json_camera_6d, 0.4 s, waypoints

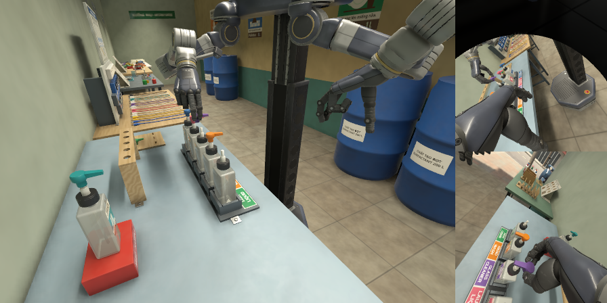R -97 -116 665, 4 88 47, 15 46 -88, 17, tips 15 31 124, 24 63 125, 6 64 125, -10 43 56, -22 42 51. L 284 -72 511, 5 88 47, 62 34 -71, 94, tips 15 8 124, 24 -101 125, 6 -101 125, -10 -40 66, -21 -39 60. Base. Camera 1222, -5 -88 -46
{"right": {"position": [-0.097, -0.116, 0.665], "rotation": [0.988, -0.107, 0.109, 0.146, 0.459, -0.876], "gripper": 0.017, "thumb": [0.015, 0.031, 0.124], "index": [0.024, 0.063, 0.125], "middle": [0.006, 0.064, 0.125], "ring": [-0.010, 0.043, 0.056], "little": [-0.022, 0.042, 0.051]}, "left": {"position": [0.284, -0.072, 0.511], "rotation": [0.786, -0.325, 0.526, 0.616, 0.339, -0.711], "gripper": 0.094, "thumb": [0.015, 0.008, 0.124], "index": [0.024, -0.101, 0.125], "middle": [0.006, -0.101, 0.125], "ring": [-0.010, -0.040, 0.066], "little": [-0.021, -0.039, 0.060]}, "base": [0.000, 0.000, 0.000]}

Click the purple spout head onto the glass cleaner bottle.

{"right": {"position": [-0.088, -0.113, 0.657], "rotation": [0.988, -0.108, 0.111, 0.148, 0.455, -0.878], "gripper": 0.002, "thumb": [0.017, 0.051, 0.117], "index": [0.022, 0.052, 0.122], "middle": [0.006, 0.054, 0.121], "ring": [-0.010, 0.043, 0.056], "little": [-0.021, 0.041, 0.052]}, "left": {"position": [0.283, -0.074, 0.512], "rotation": [0.789, -0.319, 0.525, 0.612, 0.341, -0.713], "gripper": 0.093, "thumb": [0.015, 0.008, 0.125], "index": [0.024, -0.101, 0.126], "middle": [0.006, -0.101, 0.125], "ring": [-0.010, -0.040, 0.066], "little": [-0.021, -0.039, 0.060]}, "base": [0.000, 0.000, 0.000]}
